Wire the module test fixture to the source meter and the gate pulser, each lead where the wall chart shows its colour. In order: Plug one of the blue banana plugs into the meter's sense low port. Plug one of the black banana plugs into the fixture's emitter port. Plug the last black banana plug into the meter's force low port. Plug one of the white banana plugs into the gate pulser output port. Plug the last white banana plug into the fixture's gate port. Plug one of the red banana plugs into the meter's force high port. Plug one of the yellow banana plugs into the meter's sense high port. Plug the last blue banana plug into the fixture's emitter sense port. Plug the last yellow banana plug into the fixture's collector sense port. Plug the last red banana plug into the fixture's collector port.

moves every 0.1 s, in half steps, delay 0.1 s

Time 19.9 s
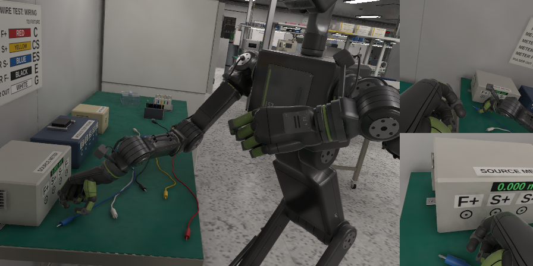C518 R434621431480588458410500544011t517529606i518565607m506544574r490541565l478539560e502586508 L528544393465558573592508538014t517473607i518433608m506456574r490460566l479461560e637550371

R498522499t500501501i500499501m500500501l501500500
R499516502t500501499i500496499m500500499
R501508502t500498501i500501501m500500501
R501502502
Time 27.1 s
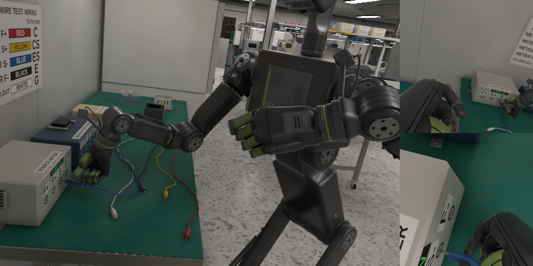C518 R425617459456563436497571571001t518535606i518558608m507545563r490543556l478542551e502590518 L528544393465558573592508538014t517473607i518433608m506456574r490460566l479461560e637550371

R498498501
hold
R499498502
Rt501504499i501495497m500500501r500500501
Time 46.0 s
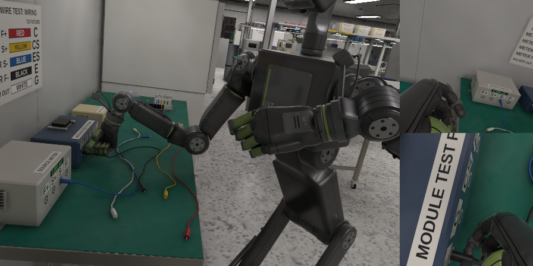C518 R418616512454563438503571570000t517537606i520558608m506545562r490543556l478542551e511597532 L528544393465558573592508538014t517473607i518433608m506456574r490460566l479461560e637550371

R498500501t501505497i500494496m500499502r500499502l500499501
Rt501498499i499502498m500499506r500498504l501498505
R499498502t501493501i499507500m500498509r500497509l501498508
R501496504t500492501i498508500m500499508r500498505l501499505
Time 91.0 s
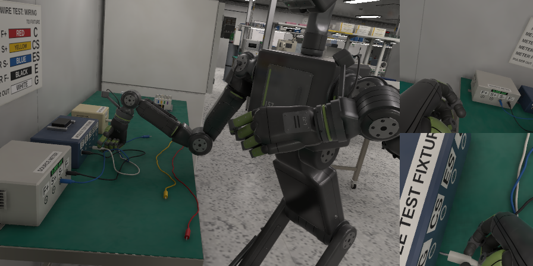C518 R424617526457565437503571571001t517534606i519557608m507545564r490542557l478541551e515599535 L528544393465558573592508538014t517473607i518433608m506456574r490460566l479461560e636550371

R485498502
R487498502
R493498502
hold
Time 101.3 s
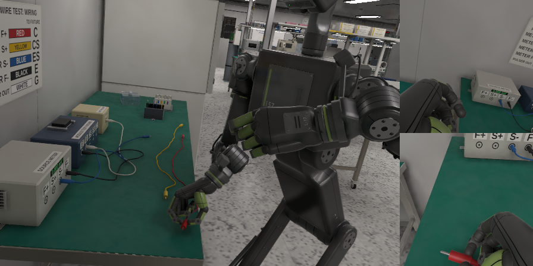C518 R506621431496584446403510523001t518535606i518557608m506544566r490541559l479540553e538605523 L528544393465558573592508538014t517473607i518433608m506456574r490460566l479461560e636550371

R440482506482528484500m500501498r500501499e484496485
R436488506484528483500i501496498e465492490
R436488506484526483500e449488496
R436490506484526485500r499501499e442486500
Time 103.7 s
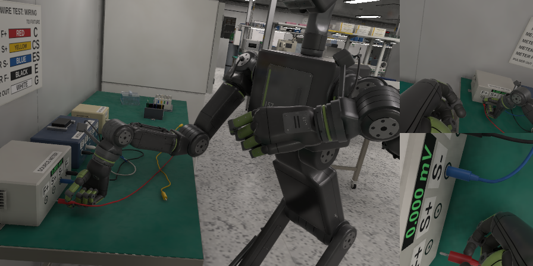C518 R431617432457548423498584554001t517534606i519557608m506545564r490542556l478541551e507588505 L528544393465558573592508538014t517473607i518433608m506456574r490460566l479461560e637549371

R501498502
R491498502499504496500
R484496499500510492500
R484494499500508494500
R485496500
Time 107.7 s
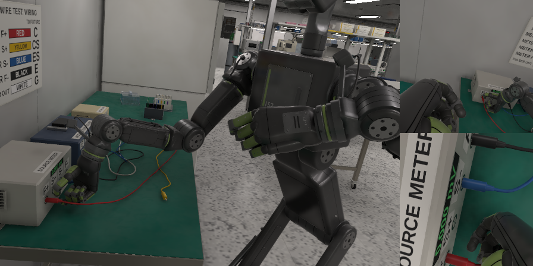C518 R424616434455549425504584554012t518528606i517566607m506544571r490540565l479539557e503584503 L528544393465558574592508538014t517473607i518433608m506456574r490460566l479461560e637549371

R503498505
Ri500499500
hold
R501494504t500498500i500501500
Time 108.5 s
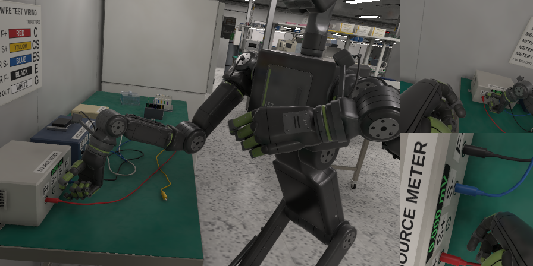C518 R427612437455551427503583556014t518526606i517567608m506544574r490540566l478539559e504586504 L528544393465558574592508538014t517473607i518433608m506456574r490460566l479461560e637549371

R551430498526504510500
R547422497524504511500
R539420495518504509500e486476477
R532420497514504510500e478470481
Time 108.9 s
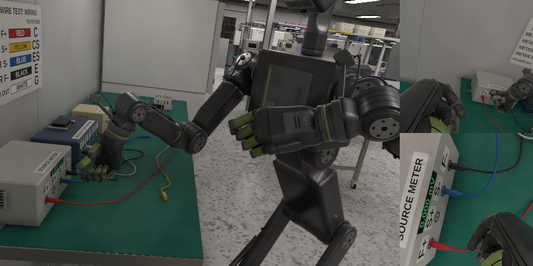C518 R438598437450560438499572570014t518526606i517567608m506544574r490540566l478539559e505584501 L528544393465558574592508538014t517473607i518433608m506456574r490460566l479461560e637549371

R525426499512504510500e478470483
R520430495508504509500e497476466
R516442496506502508500e552490430
R515454498507502506500e567494426
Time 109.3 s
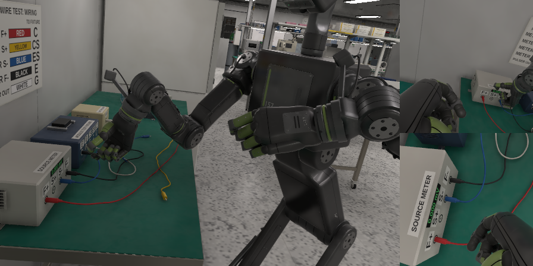C518 R443582436443561445497565576014t518526606i517567608m506544574r490540566l478539559e502579496 L528544393465558573592508538014t517473607i518433608m506456574r490460566l479461560e637550371

R512476501e537494459
R505492504502502501500e510498486
hold
hold
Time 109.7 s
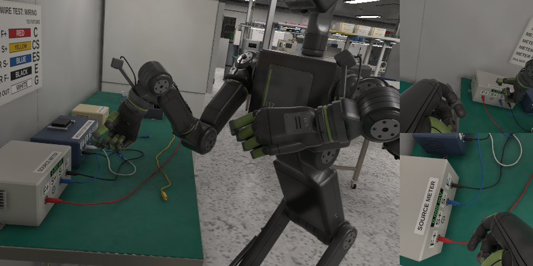C518 R446576436441561447496563578014t518526606i517567608m506544574r490540566l478539559e510578486 L528544392465558574592508538014t517473607i518433608m506456574r490460566l479461560e637550371

R499498502
B502505496
B506515489
B511526481
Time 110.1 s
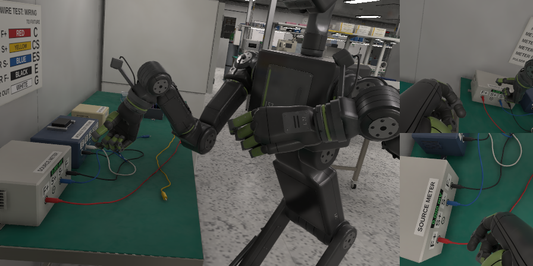C518 R445576436441561448497563578014t518526606i517567608m506544574r490540566l478539559e511578486 L528543393465558574592508537014t517473607i518433608m506456574r490460566l479461560e636550370

B515536474
B519543468
B521548463
B523551461
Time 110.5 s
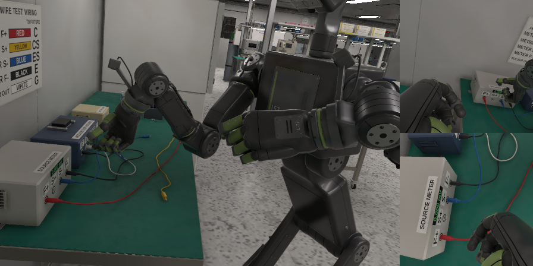C518 R444576431437561452502563578014t518526606i517567608m506544574r490540566l478539559e513578476 L523543382471558576595508530014t517473607i518433608m506456574r490460566l479461560e629550351

B522551462
B521548464
B519543467
B516535473
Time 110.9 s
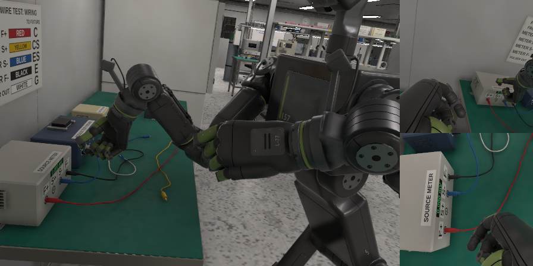C518 R441576424432562460511563577014t518526606i517567608m506544574r490540566l478539559e515578461 L514544365480558579598507519014t517473607i518433608m506456574r490460566l479461560e616550323

B511526480
B506516488
hold
hold
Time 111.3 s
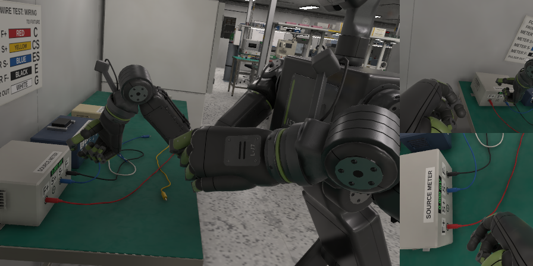C518 R439576420430562465517563576014t518526606i517567608m506544574r490540566l478539559e515578453 L508544357485558580599507513014t517473607i518433608m506456574r490460566l479461560e607549309

hold
hold
hold
hold
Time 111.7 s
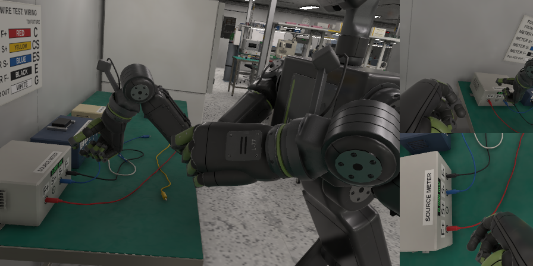C518 R439576422430561464516563576014t518526606i517567608m506544574r490540566l478539559e515578453 L508543359485558580599508513014t517473607i518433608m506456574r490460566l479461560e607549309

hold
hold
hold
hold
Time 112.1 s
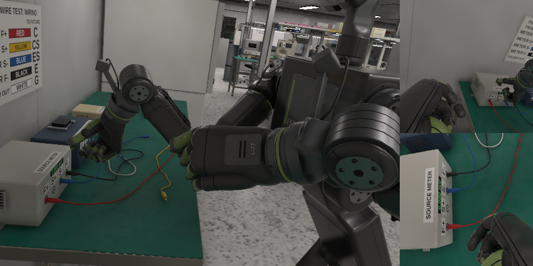C518 R439576420430561464516563576014t518526606i517567608m506544574r490540566l478539559e515578452 L508544358485558580599508513014t517473607i518433608m506456574r490460566l479461560e607550309

R510506515503488503500
R521514529508478507500
R527518537510472507500e508544565
R528520539510468507500e503540582
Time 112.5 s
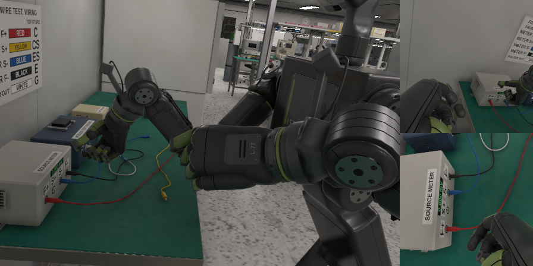C518 R441578423431561461509561579014t518526606i517567608m506544574r490540566l478539559e517582456 L508544358485558580599508513014t517473607i518433608m506456574r490460566l479461560e607550309

R529522542510466507500e506536587
R531522538510466509500e514534581
R529522537510468509500e520532575
R529520537510468507500e526528570
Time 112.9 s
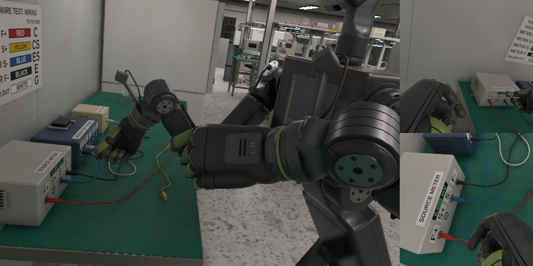C518 R448583431439561449485554583014t518526606i517567608m506544574r490540566l478539559e519591475 L508544358485558580599508513014t517473607i518433608m506456574r490460566l479461560e607550309

R528520539512466508500e536526563
R528522539512466508500e539524566
R528522539510468507500e535518573
R528520539510468509500
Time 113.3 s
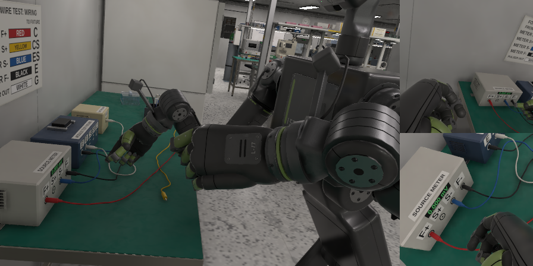C518 R454587437448562441464546581014t518526606i517567608m506544574r490540566l478539559e526596490 L508544358485558580599508513014t517473607i518433608m506456574r490460566l479461560e607549309

R528520539510468509500
R529522537510468507500
R529522537510468507500
R529520537510468509500
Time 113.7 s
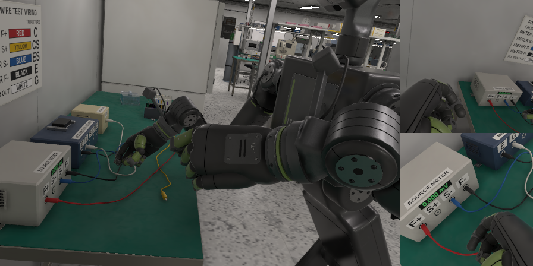C518 R461593446462565435440536571014t518526606i517567608m506544574r490540566l478539559e534598507 L508544358485558580599508513014t517473607i518433608m506456574r490460566l479461560e607550309

R528520539510468509500e537478588
R529520537512466508500
R529520537512466508500
R527520537510468507500
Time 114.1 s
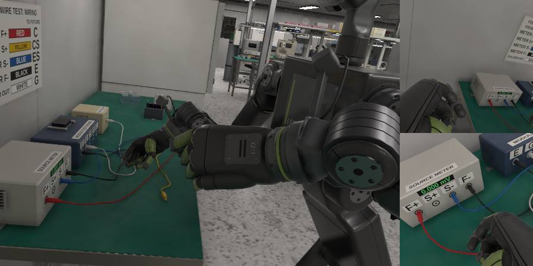C518 R468598454475569432421526556014t518526606i517567608m506544574r490540566l478539559e542594526 L508544358485558580599508513014t517473607i518433608m506456574r490460566l479461560e607550309

R527522537510468507500
R529520536510468509500
R529520536510468509500e529438571
R527520535510468507500e520430568
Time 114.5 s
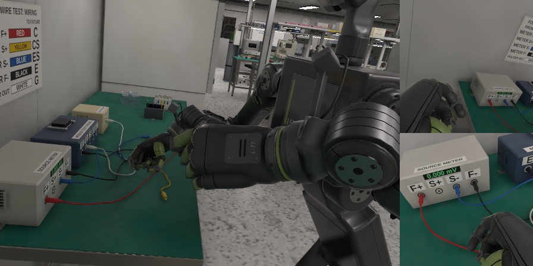C518 R474603462488574434408517536014t518526606i517567608m506544574r490540566l478539559e550584542 L508543358485558580599508513014t517473607i518433608m506456574r490460566l479461560e607550309

R527520535512468508500
R526522533512468510500
R526524533510468509500
R525522530510468507500
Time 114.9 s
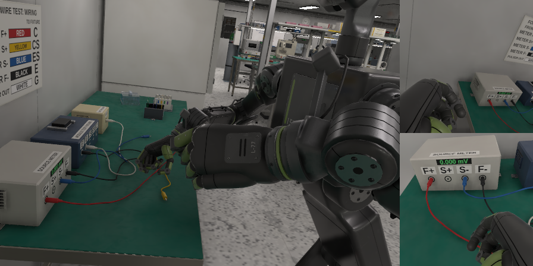C518 R481608469499579439401509514014t518526606i517567608m506544574r490540566l478539559e554569555 L508543358485558580599508513014t517473607i518433608m506456574r490460566l479461560e607550309

R523522528510468507500
R522524525512468508500
R519526522512468508500
R517528520510470507500
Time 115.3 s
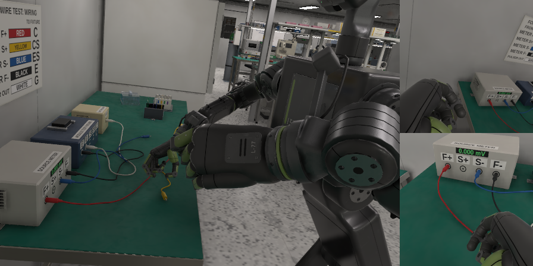C518 R487614475509584446401503489014t518526606i517567608m506544574r490540566l478539559e552553562 L508543358485558580599508513014t517473607i518433608m506456574r490460566l479461560e607550309

R514526517508472507500
R511520512507478506500
R506510508505488504500
R503502503502496501500
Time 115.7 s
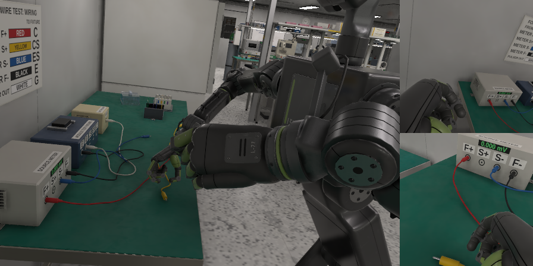C518 R490619479515588454405500470014t518526606i517567608m506544574r490540566l478539559e545543564 L508543358485558580599508513014t517473607i518433608m506456574r490460566l479461560e607550309

R502498501
hold
hold
hold
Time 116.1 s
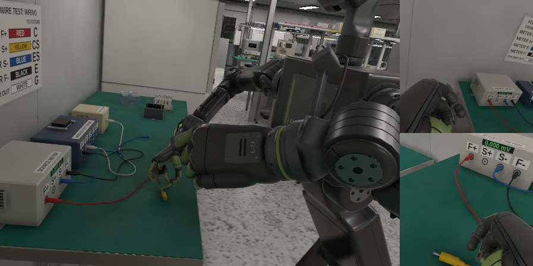C518 R490620480516588456406500467014t518526606i517567608m506544574r490540566l478539559e544542564 L508543358485558580599508513014t517473607i518433608m506456574r490460566l479461560e607550309

R501498498
hold
hold
hold
R501514490t499501500i500499500
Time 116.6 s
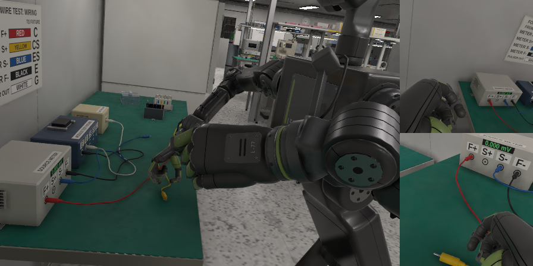C518 R490620479516588456406500467014t518526606i517567608m506544574r490540566l478539559e544542564 L508543358485558580599508513014t517473607i518433608m506456574r490460566l479461560e607550309

R500528479t500506498i501494498m500500498r500500498l501500499
R498530477t500502500i500498500m500500499r500501500l501500500
R499528483500498500500t501507498i501493497m500500498r500500498l500500499
R501524490t500499501i500499501m500500501r500500501l500500501
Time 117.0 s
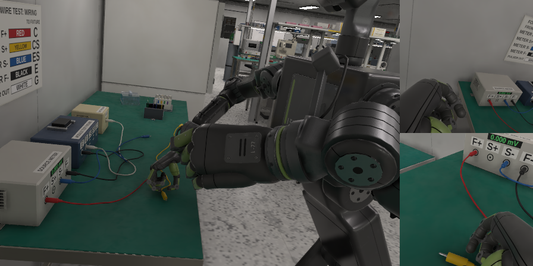C518 R490626476516588456406500467009t518530605i518564607m506544573r490540565l479539559e545551562 L508543358485558580599508513014t517473607i518433608m506456574r490460566l479461560e607550309

R501520496t500504499i501495499m500500499r500500499l500500499
Rt500498501i500500501m500500501r500500501l500500501
R502504501t500500501i500502501m500500501
Rt499499502
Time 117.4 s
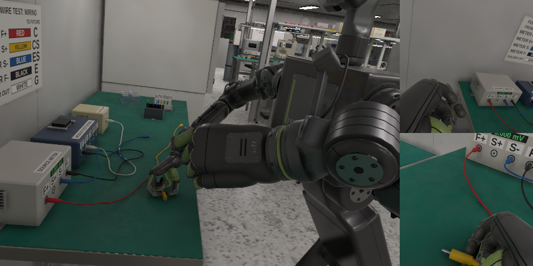C518 R490629475516588456406500466006t518531605i518560606m506544573r490540565l478539559e546555560 L508543358485558580599508513014t517473607i518433608m506456574r490460566l479461560e607550309

Ri499503501
Rt499503502i500497501
R502502501t499504501
hold
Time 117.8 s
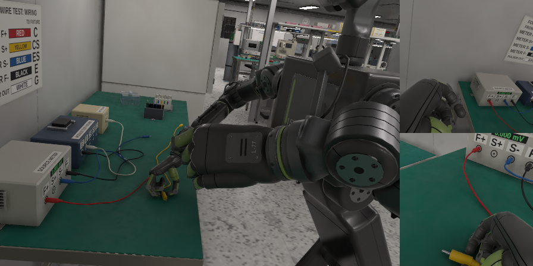C518 R490628475516588456406500466006t518531606i518562608m506544574r490540566l478539559e546555560 L508543358485558580599508513014t517473607i518433608m506456574r490460566l479461560e607550309

Rt500504500i501495500
Ri501495500
Rt500502500i499500500
Rt500502499i500498498m500500499
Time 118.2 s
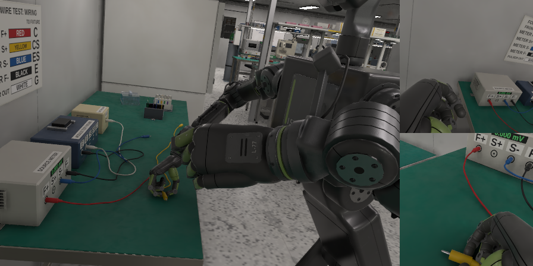C518 R490628475516588456406500466002t518533607i519557608m506544574r490540566l478539559e546555560 L508543358485558580599508513014t517473607i518433608m506456574r490460566l479461560e607550309

Rt500506497i501495496m500500497r500500497l501500498
Rt501508495i502492495
Rt500508496m500500497r500500497l501501497
Rt500508497i501492497m500500497r500500497
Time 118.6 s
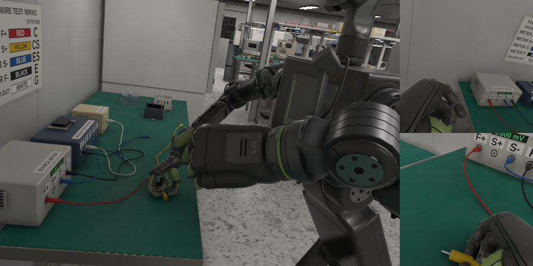C518 R490629475516588456406500466001t518535605i519557607m507544571r490540563l479539557e546555560 L508543358485558580599508513014t517473607i518433608m506456574r490460566l479461560e607550309

R500496500500502500500m500500497r500500497l500500498
R500480500499512498500m500500497r500500497l500500498
R500460500497524497500t500507497i501493497m500500497r500500497l500500498
R490458497497532495500t500504498i500496498m500500497l500501498
